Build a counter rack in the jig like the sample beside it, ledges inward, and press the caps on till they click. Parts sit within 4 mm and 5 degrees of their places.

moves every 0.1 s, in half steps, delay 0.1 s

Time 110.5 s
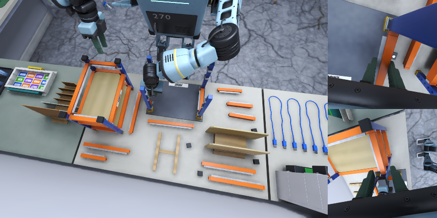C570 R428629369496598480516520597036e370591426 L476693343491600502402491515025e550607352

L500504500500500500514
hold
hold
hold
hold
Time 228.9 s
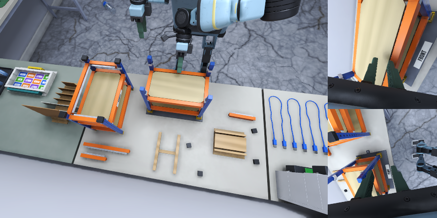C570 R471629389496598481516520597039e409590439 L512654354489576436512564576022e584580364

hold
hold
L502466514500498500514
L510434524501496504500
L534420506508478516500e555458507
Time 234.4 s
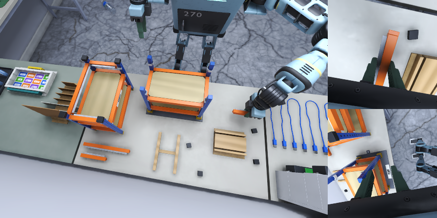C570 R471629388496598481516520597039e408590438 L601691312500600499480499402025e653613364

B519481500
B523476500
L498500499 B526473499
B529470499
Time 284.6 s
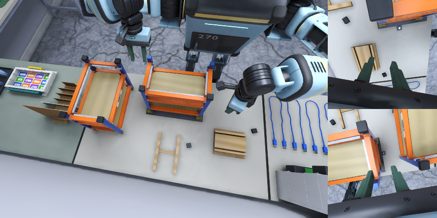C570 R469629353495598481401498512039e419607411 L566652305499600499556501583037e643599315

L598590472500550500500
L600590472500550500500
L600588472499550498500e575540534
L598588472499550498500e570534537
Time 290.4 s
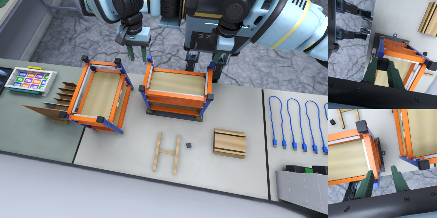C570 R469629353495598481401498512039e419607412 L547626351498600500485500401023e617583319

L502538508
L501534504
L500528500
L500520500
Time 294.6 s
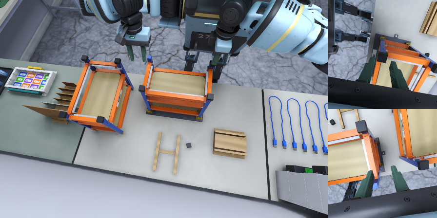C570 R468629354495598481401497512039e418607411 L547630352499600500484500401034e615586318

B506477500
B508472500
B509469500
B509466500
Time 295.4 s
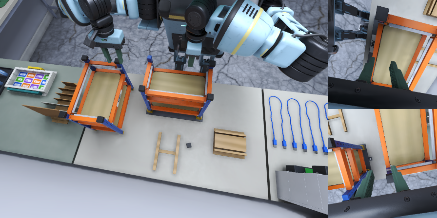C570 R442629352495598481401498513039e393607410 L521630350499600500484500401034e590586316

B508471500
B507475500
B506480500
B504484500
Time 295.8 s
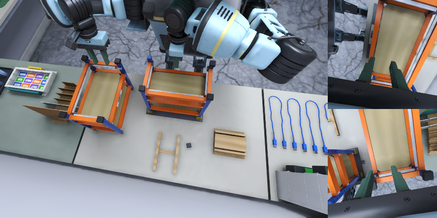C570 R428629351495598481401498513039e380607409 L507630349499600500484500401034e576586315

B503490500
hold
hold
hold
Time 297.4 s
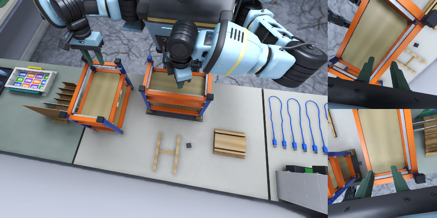C570 R424629350495598481401498513039e375607409 L511631323499600501528501404037e586589313

L528574402498434501500
L525588415498436501500
L522598426499438498500e513540493
L520608435499440498500
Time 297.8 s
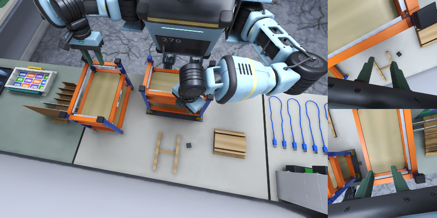C570 R424629350495598481401498513039e375607409 L517646301499600501571501429037e593598312

L517610438498442501500
L517610440498442501500
L517610440498442501500
L517610440498444501500
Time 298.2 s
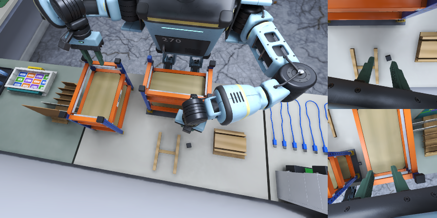C570 R424629350495598481401498513039e375607409 L521670287500600501594500467037e594609310

L516608442500444500500
L514590451500454500500
L511566462498466501500
L503534481498482501500
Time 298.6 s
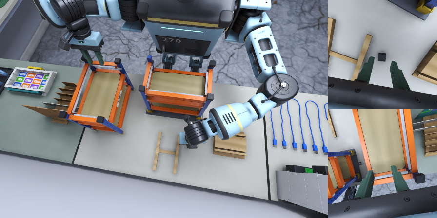C570 R424629350495598481401498513039e375607409 L525692275501600501600499507037e591621309

hold
hold
L500498500
hold
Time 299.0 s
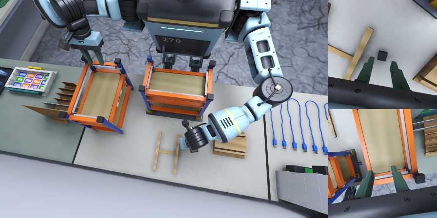C570 R424629350495598481401498513039e375607409 L526697273500600500599500515037e590624309

hold
hold
L500498500
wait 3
L500524500500498500500e494504500
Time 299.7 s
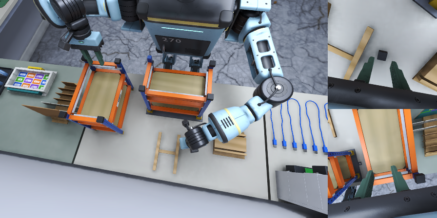C570 R424629350495598481401498513039e375607409 L526696273500600500599500514037e590623309

L500546500
L501556502
L500550500
L500528500
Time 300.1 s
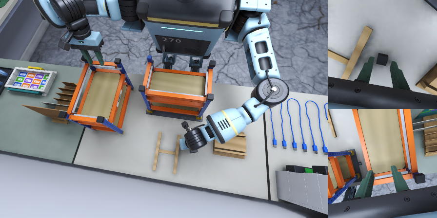C570 R424629350495598481401498513039e375607409 L526704273500600500599500515037e589626310

hold
L500500500
hold
hold
hold
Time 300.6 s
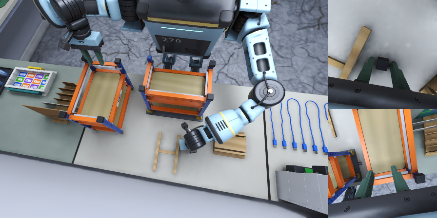C570 R424629350495598481401498513039e375607409 L526708272500600500599500515037e588629310

L501500502499500498463
hold
L500500500500500500500
hold
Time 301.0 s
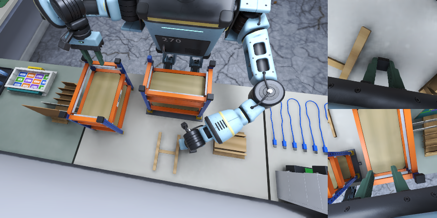C570 R424629350495598481401498513039e375607409 L526708273501600500599499515023e588628310

L499482498
L499452498
L499418498
L500394500
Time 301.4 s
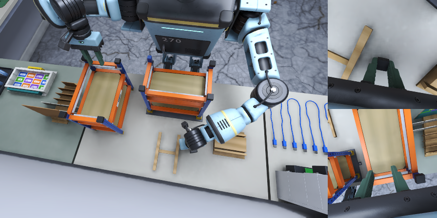C570 R424629350495598481401498513039e375607409 L526701272501600500599499515023e589626310

L498380501
L498376501
L498388501
L500412500
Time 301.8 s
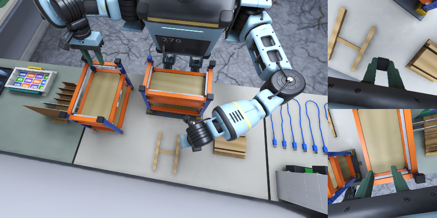C570 R424629350495598481401498513039e375607409 L525675272500600500599500515023e592614309

L500446500
L500476500
hold
L500500500
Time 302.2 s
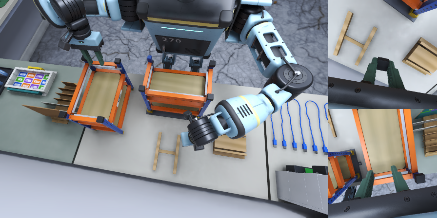C570 R424629350495598481401498513039e375607409 L525665273501600500599499515023e592608310

hold
B499498500
B496492500
B491484500
B488476500
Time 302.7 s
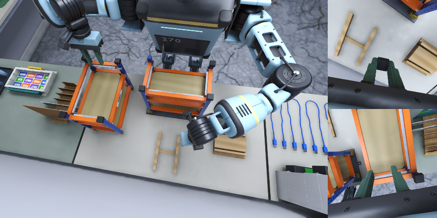C570 R423629351495598481401497513039e374607409 L524666274500600500599500515023e591608311

B485471500
B484470500
B485472500
B488477500
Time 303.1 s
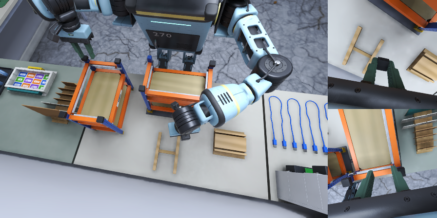C570 R411629361495598481401498513039e364607418 L513665283501600500599499515023e581608319

B492484500
B496492500
hold
hold
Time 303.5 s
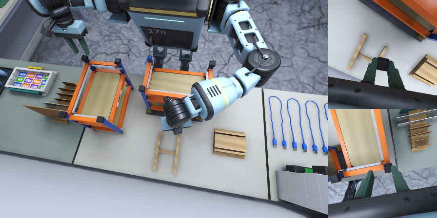C570 R406629365495598481401498513039e357607423 L507665287501600500599499515023e574608324

hold
hold
hold
hold
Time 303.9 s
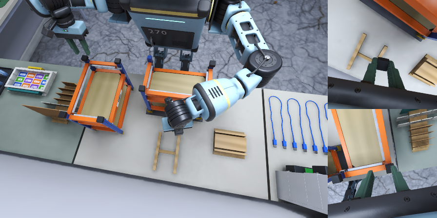C570 R406629365495598481401498513039e357607423 L508665287501600500599499515023e575608324

hold
L493476520500518500500
L483450544500538500500
L476428564500554500500
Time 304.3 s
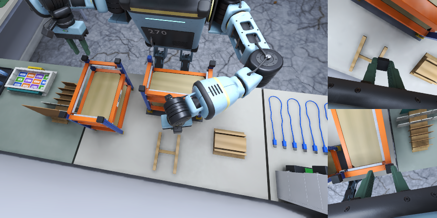C570 R406629364495598481401498513039e357607423 L507662290500600500600500506023e575607324

L472420576502562499500
L469412579502566501500
L468412581502570501500
L467418585500572500500
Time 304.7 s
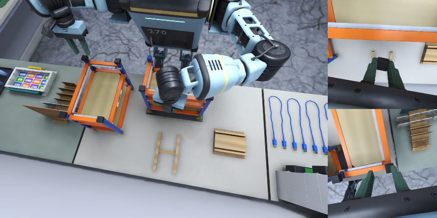C570 R406629365495598481401498513039e357607423 L500644306500600500592500460023e575599325

L464426592500572500500e473460507
L462440599500572500500e467462509
L460456606502572499500e458470507
L459478610502570499500
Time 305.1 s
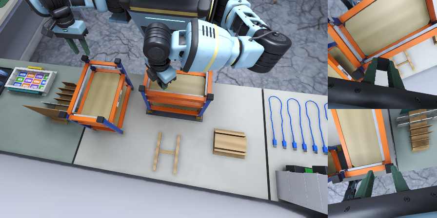C570 R406629365495598481401498513039e357607423 L493629326500600499558499418023e569590327

L456488615501570502500
L454496616501568502500
L457498611502566499500e430492508
L464498592502554499500e439488512
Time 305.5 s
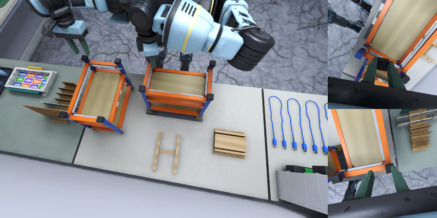C570 R406629365495598481401498513039e357607423 L483627351499600499509500400023e557588328

L473498569500540500500e453492510
L487500537500522500500
hold
hold
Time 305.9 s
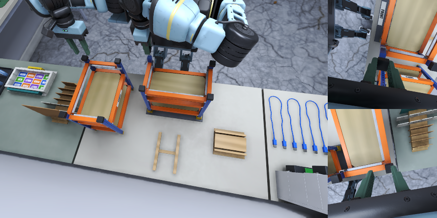C570 R406629365495598481401498513039e357607423 L479626364500600499484499401023e547586330

hold
hold
hold
L498514499
L498526499502498499500
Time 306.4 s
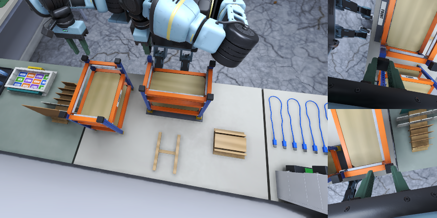C570 R406629365495598481401498513039e357607423 L479626363499600500484500401023e547586330

L498534499
L500534500
L500528500
L500520500
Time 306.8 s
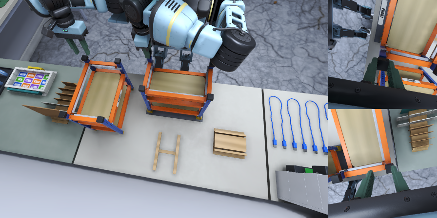C570 R406629365495598481401498513039e357607423 L478633363500600501485501401023e546590329

L500516500
L500514500
L500508500
hold
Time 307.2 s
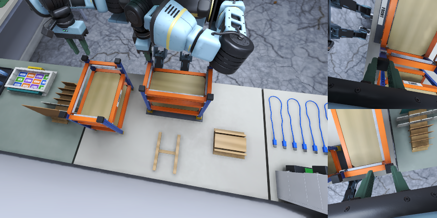C570 R406629365495598481401498513039e357607423 L478637363500600501485500401023e546592328

hold
L500508500
L500518500
L500522500
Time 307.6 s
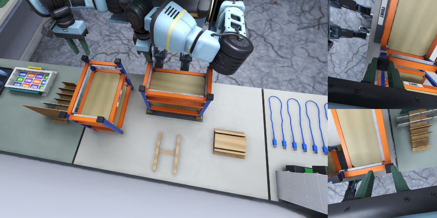C570 R406629365495598481401498513039e357607423 L478638363500600500485500401023e546593328

L500522500
L500526500
L500528500
hold
hold
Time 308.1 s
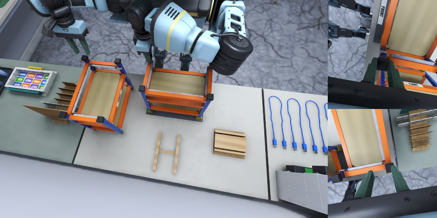C570 R406629365495598481401498513039e357607423 L478639363499600500485500401023e546594328

L502520499
L502512499
L502504499
L502498499
hold
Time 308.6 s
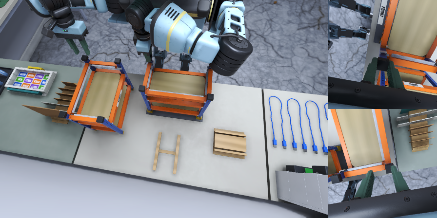C570 R406629365495598481401498513039e357607423 L478639363499600500485500401023e546594328

hold
L500498500500500500511
hold
L500498500
hold
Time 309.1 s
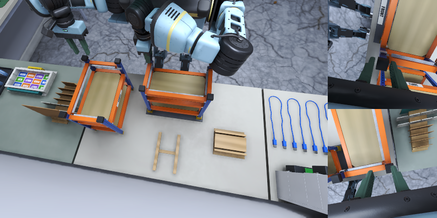C570 R406629365495598481401498513039e357607423 L478639363499600500485500401034e546594328

L502484499e503484503
L507454494500498500500
L531448475498492501500
L567468447496482501500
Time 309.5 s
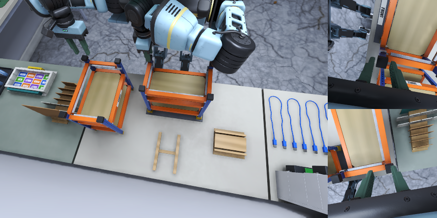C570 R406629365495598481401498513039e357607423 L479634363499600500485500401034e547591328

L592490426494476502500
L603498419492472502500e621510497
L603498421492472502500e624506508
L605496427492472502500
